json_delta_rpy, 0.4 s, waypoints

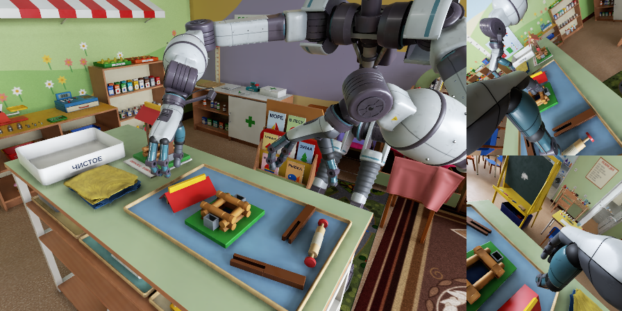R 830 -212 179, 0 0 -100, 95 32 0, 39, tips 21 28 153, 30 88 155, 6 88 154. L 639 95 201, 0 0 -100, -11 99 0, 119, tips 21 20 148, 30 -134 152, 6 -137 151. Camera 1239 387 563, -67 -60 -44, -67 75 1

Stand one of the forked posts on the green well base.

{"right": {"position": {"x": 0.1, "y": 0.0, "z": 0.0}, "thumb": {"thumb_x": 0.1, "thumb_y": -0.2, "thumb_z": 0.0}, "index": {"index_x": 0.0, "index_y": 0.2, "index_z": 0.0}, "middle": {"middle_x": 0.0, "middle_y": 0.4, "middle_z": 0.0}}, "left": {"position": {"x": 0.2, "y": -0.2, "z": -12.8}, "rotation": {"roll": 0.1, "pitch": 0.0, "yaw": 0.0}, "grip": 0.97, "thumb": {"thumb_x": 0.0, "thumb_y": -10.4, "thumb_z": 4.3}, "index": {"index_x": -0.1, "index_y": 14.0, "index_z": 2.8}, "middle": {"middle_x": 0.0, "middle_y": 10.6, "middle_z": 3.3}}}
